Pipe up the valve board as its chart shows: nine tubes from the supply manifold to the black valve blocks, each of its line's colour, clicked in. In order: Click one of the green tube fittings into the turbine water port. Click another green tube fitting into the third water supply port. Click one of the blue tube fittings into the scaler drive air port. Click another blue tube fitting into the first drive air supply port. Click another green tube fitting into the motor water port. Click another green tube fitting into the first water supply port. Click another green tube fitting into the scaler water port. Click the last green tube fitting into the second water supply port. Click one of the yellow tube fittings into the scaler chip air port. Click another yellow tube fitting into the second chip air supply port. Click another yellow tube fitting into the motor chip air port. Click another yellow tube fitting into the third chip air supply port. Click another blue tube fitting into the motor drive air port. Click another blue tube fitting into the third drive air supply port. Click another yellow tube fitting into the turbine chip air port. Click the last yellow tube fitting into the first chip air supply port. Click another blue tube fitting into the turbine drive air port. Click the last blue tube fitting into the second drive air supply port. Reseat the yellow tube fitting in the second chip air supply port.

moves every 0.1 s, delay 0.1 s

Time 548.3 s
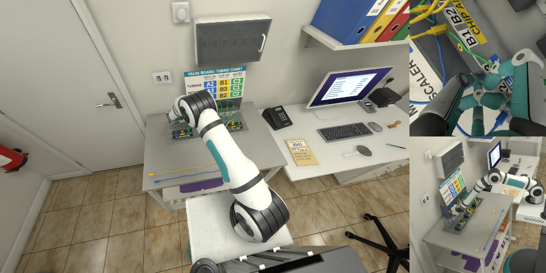C553 R472695446519565573403524504014t500496646i526491608m516521608r492513646l520507593e500581341

R504503500499486500500
R504503500499487500500
R502503499499497500500
R499503499499508500500
R498503500500513500500
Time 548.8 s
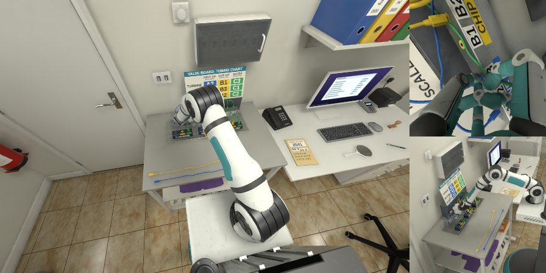C553 R473695446507565575403524489014t500496646i526492608m516521608r492513646l520507593e503578341

R498503499500513500500
R499503499499508500500
hold
hold
R502501499500500502500
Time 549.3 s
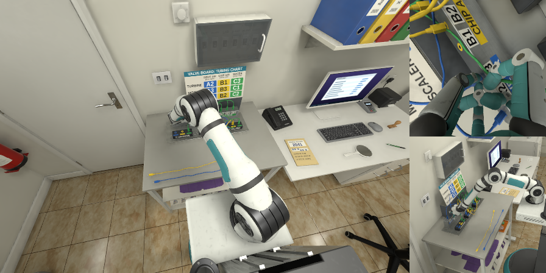C553 R472695446520565573403524505014t500496646i526491608m516521608r493513646l520507593e499581341

R502499499500500503500
R502497499500500503500
R502496499500500503500
hold
hold
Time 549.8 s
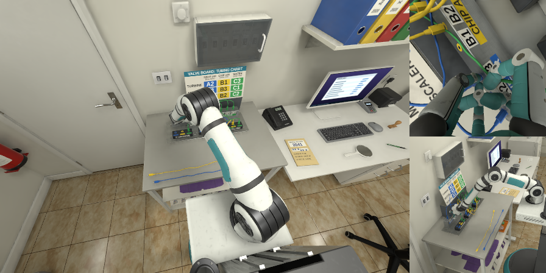C554 R473695445516566573402519505014t500497645i526491608m516521608r494514646l520507593e501579340

hold
R501497499t500479507r496506500
Rt500482505r494507500
Rt500484503r494507500
Rt500484501
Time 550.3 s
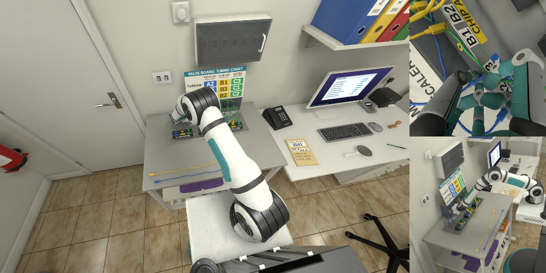C554 R473694445516566573402519505024t500485650i526491608m516521608r492516645l520507593e501579340

Rt500496498r499499501
Rt500503497r500497501
Rt500509496r500496501
Rt500507497
hold
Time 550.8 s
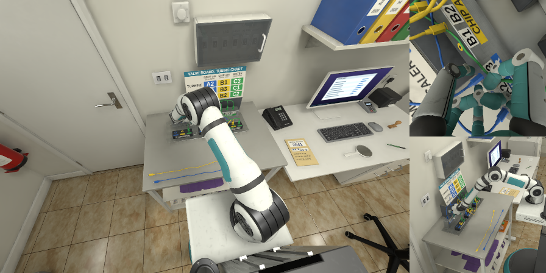C554 R473695445516566573402519505030t500480647i526491608m516521608r488518647l520507593e501579340

hold
hold
hold
R502498499
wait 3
R500493493
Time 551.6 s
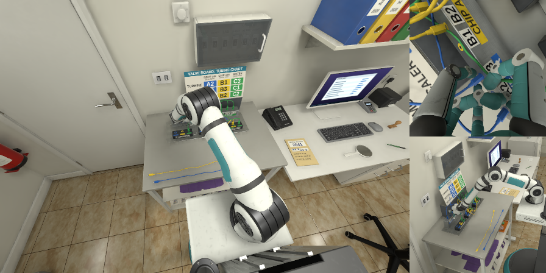C553 R473694445516566573402519505027t500483645i526491608m516521608r488517647l520507593e501579340

R499487486499500502500
R497482478498500505500
R495480473497501509500
R493481467496502513500
R492483462494503515500
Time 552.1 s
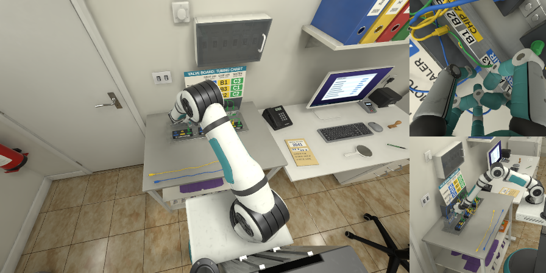C553 R471688437512569571401512504027t500483645i526491608m516521608r488517647l520507593e503569335

R491487461493503515500
R490492463492504516500
R490497465492504516500
R491499466491504515500
R491501467490504515500
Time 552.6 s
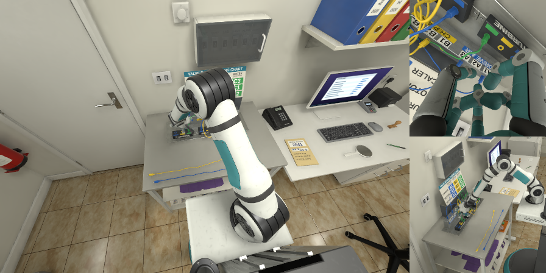C553 R465682416494578562402484511027t500483645i526492608m516521608r488517647l520507593e507555324

R491502469490504514500
R491504471490505514500
R491505471490505514500
R492506472489505513500
R492506473489505513500
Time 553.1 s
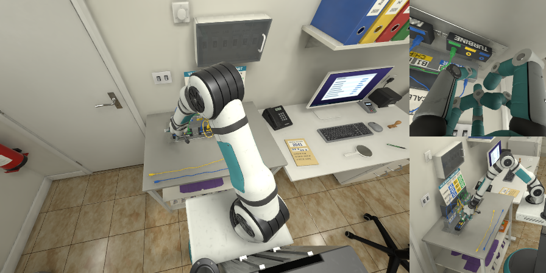C553 R459684399478585548411463525027t500483645i526492608m516521608r488517647l520507593e510550320

R494505476490504511500
R495505479491503509500
R495505480491503508500
R494506477489504509500
R493507475487505510500
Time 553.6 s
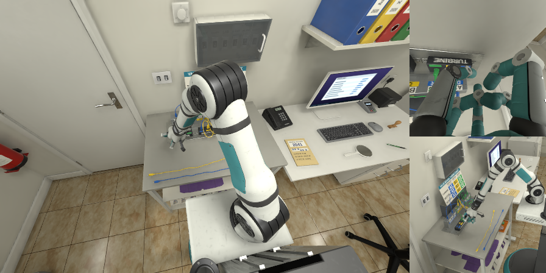C553 R454688385463587532423452542027t500483645i526492608m516521608r488517647l520507593e511548319

R492507474486505510500
R492507474486504510500
R492507473486504510500
R491507473486504510500
R490508473485504509500
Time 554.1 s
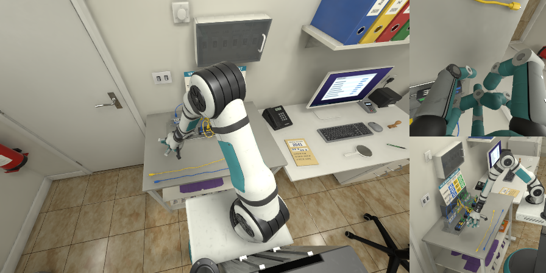C553 R449692372451586515435452559027t500483645i526492608m516521608r488517647l520507593e510550320

R490509473485503508500
R490510472484502508500
R489512472484502508500
R487513472484502507500
R486515473485501506500
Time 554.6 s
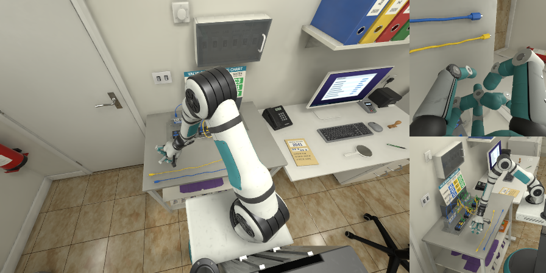C553 R442698355438578492447465577027t500483645i526492608m516521608r488517647l520507593e505557326

R486516477487500505500
R488516481489500504500
R490514487493499502500
R492511492497498501500
hold
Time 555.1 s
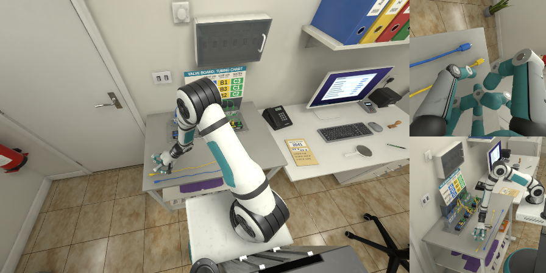C553 R434707344434571477448478583027t500483645i526492608m516521608r488517647l520507593e498567330

hold
hold
R501499499
R499501499
R491507496
